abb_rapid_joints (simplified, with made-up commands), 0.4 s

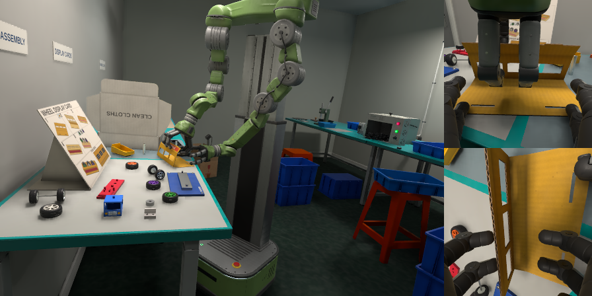R joints -29 -43 54 77 135 82 27, 415 -108 851, 45 -14 -88, -84 27 -47, 48, tips 18 -33 132, 18 31 131, -18 31 131, -18 -31 131. L joints -82 -17 42 16 49 83 28, 349 -97 826, 95 -30 -8, -30 -95 0, 126, tips 18 74 147, 18 -74 147, -18 -74 146, -18 74 147. Torso joints 814. Base. Camera 1220 815 1159, -76 -61 -22, -64 76 9
T_ROB_R: MoveAbsJ [-29.2,-43.1,53.9,77.4,135.2,82.1,27.4], v10, fine, tool0;
T_ROB_R: g_MoveTo 48.2;
T_ROB_R: Set_thumb [18.4,-33.5,131.6];
T_ROB_R: Set_index [18.4,30.8,130.8];
T_ROB_R: Set_middle [-18.4,31.0,130.6];
T_ROB_R: Set_ring [-18.4,-30.8,130.6];
T_ROB_L: MoveAbsJ [-82.0,-17.2,41.7,15.9,48.9,83.5,27.7], v10, fine, tool0;
T_ROB_L: g_MoveTo 126.1;
T_ROB_L: Set_thumb [18.4,74.0,146.6];
T_ROB_L: Set_index [18.4,-74.1,146.5];
T_ROB_L: Set_middle [-18.4,-73.8,146.3];
T_ROB_L: Set_ring [-18.4,74.0,146.5];
Set_torso [814.1];
Set_base [0.0,0.0,0.0];

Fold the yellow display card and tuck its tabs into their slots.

T_ROB_R: MoveAbsJ [-29.3,-42.4,52.5,77.9,132.4,78.5,30.5], v50, fine, tool0;
T_ROB_R: g_MoveTo 46.5;
T_ROB_R: Set_thumb [18.4,-31.8,130.9];
T_ROB_R: Set_index [18.4,30.6,131.0];
T_ROB_R: Set_middle [-18.4,30.9,130.7];
T_ROB_R: Set_ring [-18.4,-30.9,130.6];
T_ROB_L: MoveAbsJ [-81.8,-16.7,40.9,15.6,49.0,83.2,28.4], v20, fine, tool0;
T_ROB_L: Set_middle [-18.4,-71.1,147.3];
T_ROB_L: Set_ring [-18.4,73.9,147.1];
Set_base [-0.1,0.0,0.0];
